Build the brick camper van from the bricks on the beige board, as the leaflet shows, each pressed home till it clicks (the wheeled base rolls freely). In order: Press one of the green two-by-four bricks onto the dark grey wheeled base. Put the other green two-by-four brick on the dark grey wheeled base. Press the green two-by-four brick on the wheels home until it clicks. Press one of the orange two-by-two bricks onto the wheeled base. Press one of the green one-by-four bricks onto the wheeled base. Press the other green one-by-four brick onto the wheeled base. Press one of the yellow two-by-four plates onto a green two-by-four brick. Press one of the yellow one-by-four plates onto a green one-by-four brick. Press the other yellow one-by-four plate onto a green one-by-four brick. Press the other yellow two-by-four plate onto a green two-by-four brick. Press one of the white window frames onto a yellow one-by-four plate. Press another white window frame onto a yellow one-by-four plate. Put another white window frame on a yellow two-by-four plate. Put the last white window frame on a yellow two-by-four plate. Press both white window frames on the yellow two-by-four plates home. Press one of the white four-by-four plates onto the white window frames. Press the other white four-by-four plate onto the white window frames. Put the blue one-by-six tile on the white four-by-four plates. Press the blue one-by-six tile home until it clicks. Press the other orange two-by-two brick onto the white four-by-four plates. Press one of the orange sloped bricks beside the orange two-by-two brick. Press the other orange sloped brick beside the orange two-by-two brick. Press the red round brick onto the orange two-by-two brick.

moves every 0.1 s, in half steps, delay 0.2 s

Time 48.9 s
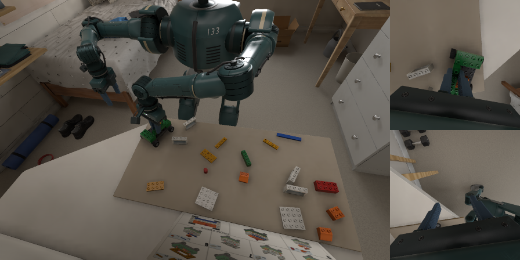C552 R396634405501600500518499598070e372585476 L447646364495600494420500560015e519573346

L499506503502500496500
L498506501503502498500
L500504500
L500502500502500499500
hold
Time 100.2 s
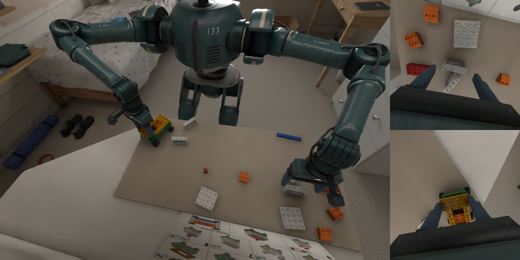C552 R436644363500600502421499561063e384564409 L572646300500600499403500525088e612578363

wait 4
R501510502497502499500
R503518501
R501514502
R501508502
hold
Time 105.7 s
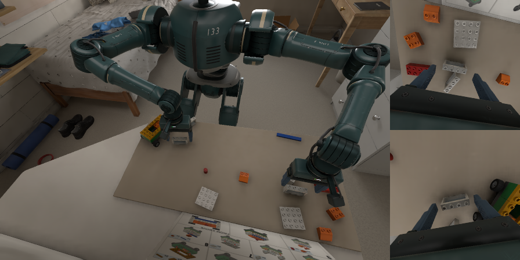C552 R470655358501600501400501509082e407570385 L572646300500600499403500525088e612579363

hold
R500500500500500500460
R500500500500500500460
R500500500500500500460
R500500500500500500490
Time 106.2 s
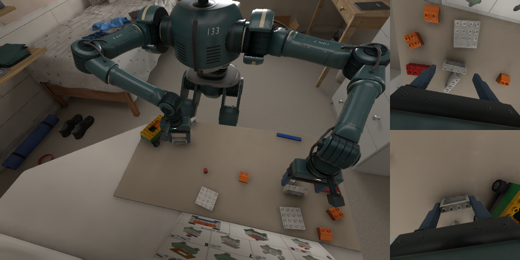C552 R470657358501600501400501509063e407571385 L572646300500600499403500525088e612579363

R500500500500500500490
R500500500500500500490
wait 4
R498488501500498500500
R495474503500496500500
R488464507500488500500
R478458510500478500500
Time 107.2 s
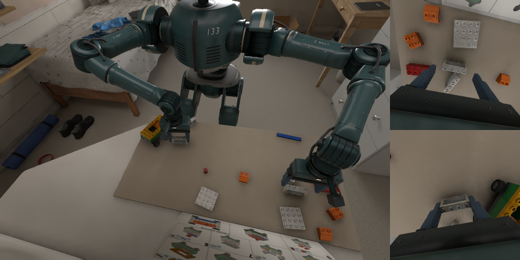C552 R470655358501600501400501508063e407570385 L572646300500600499403500525088e612579363

R470456515500466500500
R464458518501454502500
R464464518501446502500
R465470515500442500500
R463474516500440500500
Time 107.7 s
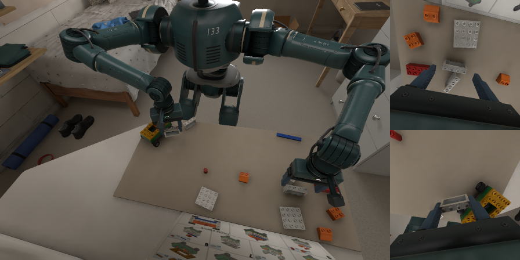C552 R462644362500600501403501477063e400564391 L572646300500600499403500525088e612579363

R464476518501442502500e471486533
R464480518501448502500
R468486516501454502500
R473498513500466500500
R478508510500478500500
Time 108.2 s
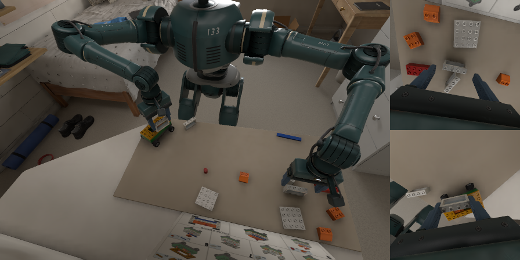C552 R453637367500600501428500431063e391562401 L572646300500600499403500525088e612579363

R487514505
R494512501500496500500
hold
R500502500
hold
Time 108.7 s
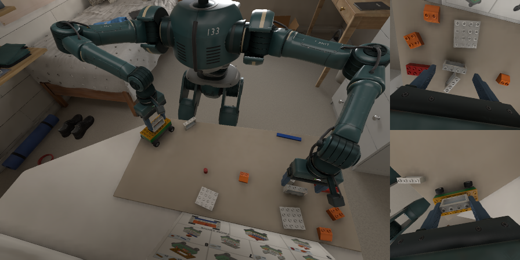C552 R449639369500600500439500421063e387564405 L572646300500600499403500525088e612579363

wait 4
R502506499
R502512499
R500512500
R500508500
hold
R498504501
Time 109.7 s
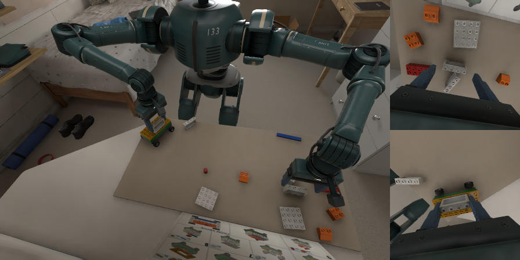C552 R449641369500600501439500421063e387565404 L572646300500600499403500525088e612579363

R498508501
R500514500
R500518500
R500518500
R501518502502500499500
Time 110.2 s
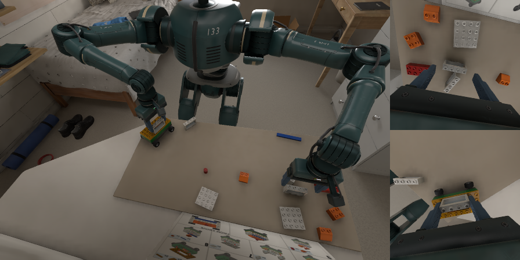C552 R449642369500600500439500421063e387565404 L572646300500600499403500525088e612579363

R501516502
R500510500
R500504500
R500502500
R501502502
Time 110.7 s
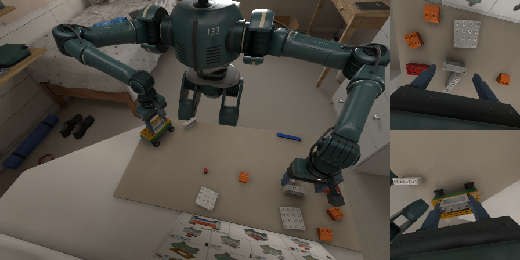C552 R449642369500600501439501421063e387566404 L572646300500600499403500525088e612579363

hold
hold
hold
R500502500500500500510
R500502500500500500509
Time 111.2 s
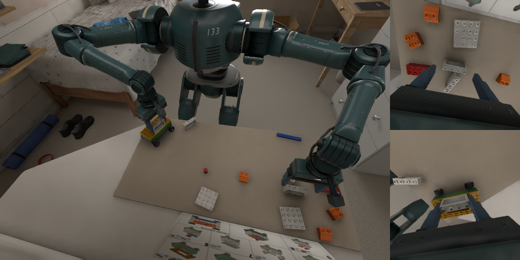C552 R449642369500600501439501421063e387566404 L572646300500600499403500525088e612579363

hold
hold
R500498500
R500486500
R500472500
R504454502
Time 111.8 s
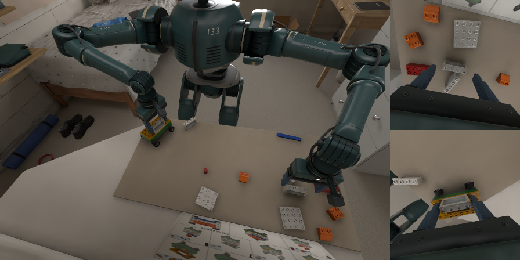C552 R449642369500600501439501421072e387566404 L572646300500600499403500525088e612579363

R513444506500502500516e509464504
R545464518500510500500
R578498531500516500500
R589526534500520500500
R586542533500522500500
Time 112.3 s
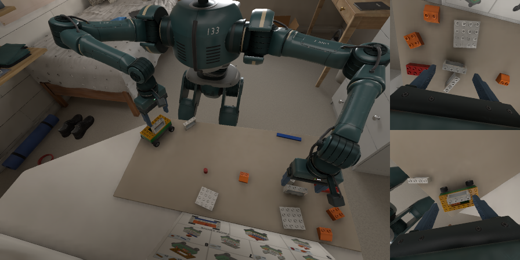C552 R453632371500600500436501423086e389559404 L571646300500600499403500525088e612578363

R578548531502520499500
R566544527502516499500
R549538520499510498500
R534530515499506498500
R518522508
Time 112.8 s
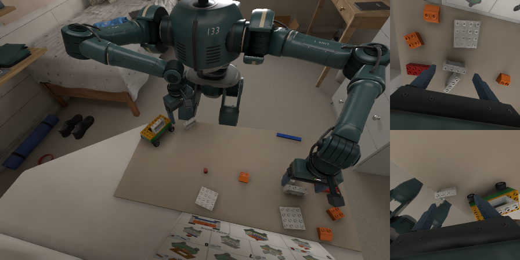C552 R475642379500600502423501436088e406561388 L572646300500600499403500525088e612578363

R508514502e515502494
R503508501
hold
hold
R500500500
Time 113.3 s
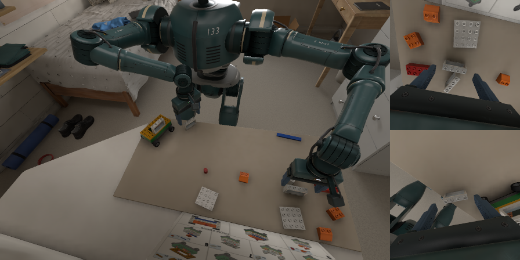C552 R481647381500600501422501438088e412564384 L572646300500600499403500525088e612579363

hold
hold
R500514500
R500530500
R500536500
R500534500500500500488
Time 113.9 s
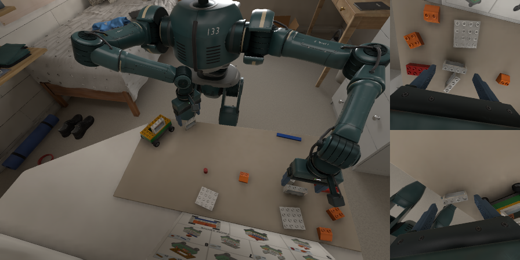C552 R481649381500600501422501438088e412564384 L572646300500600499403500525088e612579363

R500524500
R500514500
R500506500
hold
hold
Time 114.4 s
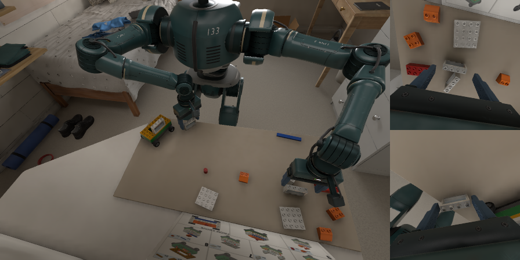C552 R480656381500600501422501438076e413569382 L572646300500600499403500525088e612579363

R500500500500500500460
R500500500500500500460
R500500500500500500460
R500500500500500500460
R500500500500500500490
R500500500500500500490
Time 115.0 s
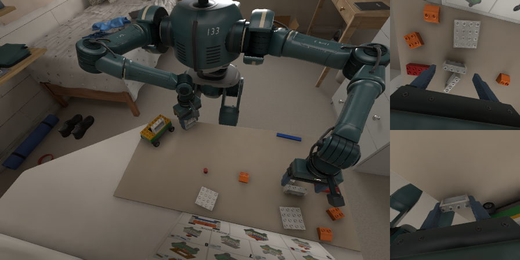C552 R481656381500600501422501438063e413569382 L572646300500600499403500525088e612579363

R500500500500500500490
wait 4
R500488500
R500472500
R496452500
R488436500
R476420498500498500500
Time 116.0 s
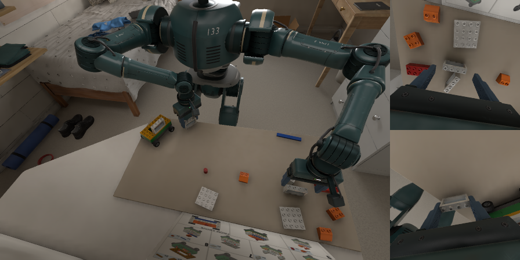C552 R481653381501600501422501438063e412567383 L572646300500600499403500525088e612579363

R460410495500494500500
R438422492501490502500
R418442490501486502500e429476569
R405464488503482501500
R401482488501480502500
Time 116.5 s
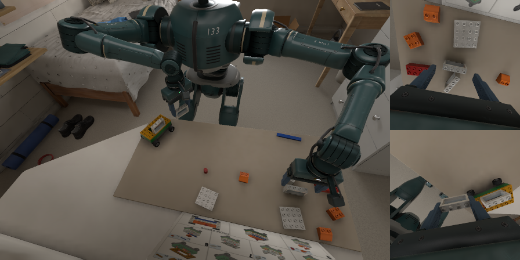C552 R471632380501600501424501435063e401557394 L572646300500600499403500525088e612579363

R405494488500482500500
R417500488500484500500
R435506491501490502500
R455510494501494502500
R472510495
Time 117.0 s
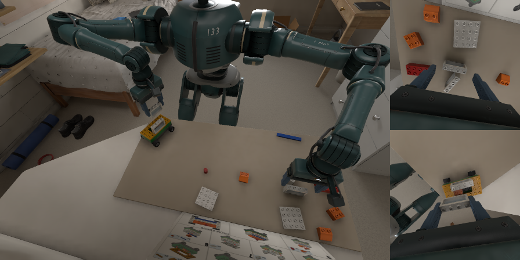C552 R446627377501600501436502423063e382560413 L572646300500600499403500525088e612579363

R487508498
R497506499498500501500
hold
R500500500
hold
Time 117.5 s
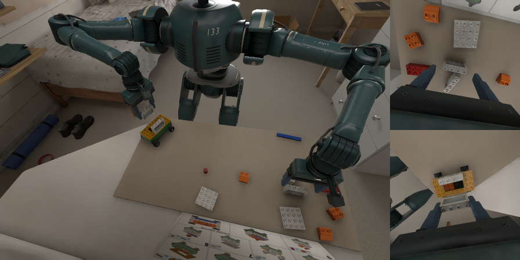C552 R439630376500600501439501421063e379563418 L572646300500600499403500525088e612579363

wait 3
R500512500e501500497
R499526498e501504495
R500536500
R500540500
R500534500
